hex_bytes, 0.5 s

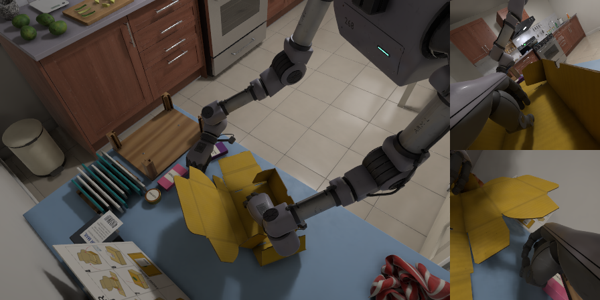R -150 941 632, -20 90 -39, -42 -44 -80, 0, tips 15 42 108, 21 52 109, 5 44 68, -12 41 61, -27 39 54. L 64 940 504, -15 91 39, 33 41 -85, 18, tips 16 -31 124, 22 -65 125, 5 -64 125, -12 -65 122, -32 -66 110. Base. Camera 963, -5 78 63, 100 6 0

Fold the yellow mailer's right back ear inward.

A5179E7F47E97F07F7FFF80080080080080080080080080080080080080080080080080080080080080082B800800800800800800800800800800800800800800800800800800
